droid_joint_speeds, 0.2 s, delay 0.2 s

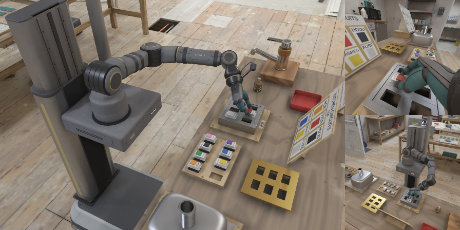R joints -89 98 -92 78 48 67 125, 528 241 58, 64 -2 -77, 0 -100 3, 7, tips 14 27 104, 13 54 105, 5 38 53. Torso joints 472. Base. Camera 671 -627 787, -36 66 -66, 89 45 -4

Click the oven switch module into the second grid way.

[0.00, 0.00, 0.00, 0.00, 0.00, 0.00, 0.00, 0.91, -0.011, -0.091, 0.030, -0.015, 0.091, 0.030, 0.000, 0.000, 0.000, 0.000, 0.000, 0.000, 0.00]
